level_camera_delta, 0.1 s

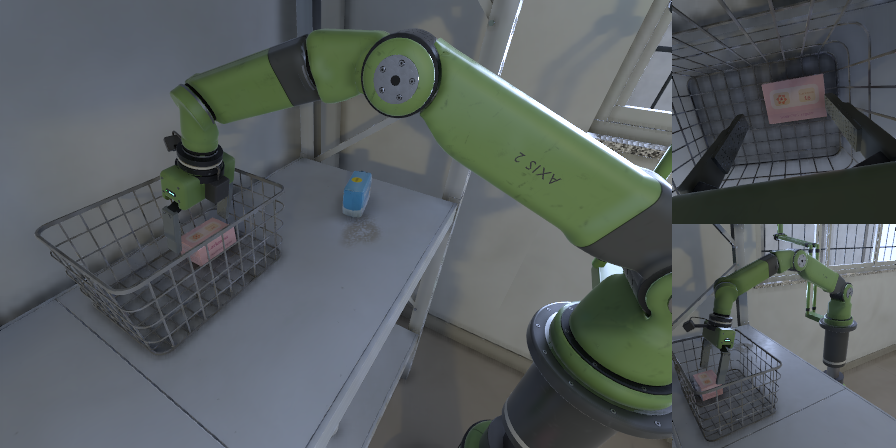R -235 351 466, -25 96 13, 45 0 89, 104. Camera 427, 2 59 81, 100 -3 0

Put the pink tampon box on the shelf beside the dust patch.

R505504503499502497500
